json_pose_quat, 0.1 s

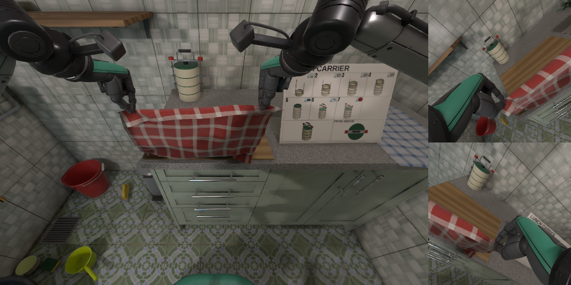R 464 -122 1161, 10 0 -100, 100 -1 10, 0, tips 16 41 123, 17 55 124, 6 45 63, -10 43 56, -22 41 51. L 463 214 1153, 11 -1 -99, -99 7 -11, 0, tips 16 -40 123, 16 -54 124, 6 -45 63, -10 -43 56, -22 -42 51. Base. Head 0 40. Camera 115 0 1362, 72 0 -69, 0 -100 0
{"right": {"position": [0.464, -0.122, 1.161], "rotation": [0.034, 0.708, 0.704, 0.035], "gripper": 0.000, "thumb": [0.016, 0.041, 0.123], "index": [0.017, 0.055, 0.124], "middle": [0.006, 0.045, 0.063], "ring": [-0.010, 0.043, 0.056], "little": [-0.022, 0.041, 0.051]}, "left": {"position": [0.463, 0.214, 1.153], "rotation": [0.035, -0.680, 0.731, -0.041], "gripper": 0.000, "thumb": [0.016, -0.040, 0.123], "index": [0.016, -0.054, 0.124], "middle": [0.006, -0.045, 0.063], "ring": [-0.010, -0.043, 0.056], "little": [-0.022, -0.042, 0.051]}, "base": [0.000, 0.000, 0.000], "head": [0.002, 0.697]}

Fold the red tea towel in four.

{"right": {"position": [0.454, -0.122, 1.141], "rotation": [0.032, 0.708, 0.705, 0.033], "thumb": [0.017, 0.055, 0.117], "index": [0.019, 0.040, 0.118]}, "left": {"position": [0.454, 0.214, 1.133], "rotation": [0.034, -0.680, 0.731, -0.041], "thumb": [0.017, -0.055, 0.117], "index": [0.019, -0.039, 0.117], "ring": [-0.011, -0.042, 0.056], "little": [-0.021, -0.042, 0.051]}, "head": [0.000, 0.697]}
